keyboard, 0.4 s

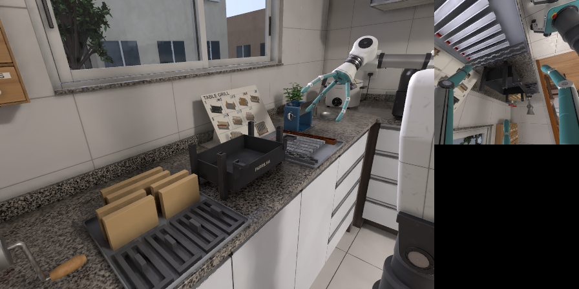R 381 204 889, -69 69 -23, -3 -34 -94, 175, tips 0 -96 200, 83 48 200, -83 48 200. Base. Camera 421, -2 35 94, 100 7 0

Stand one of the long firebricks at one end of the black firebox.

> a54 f7 s40 i4 q18 j1
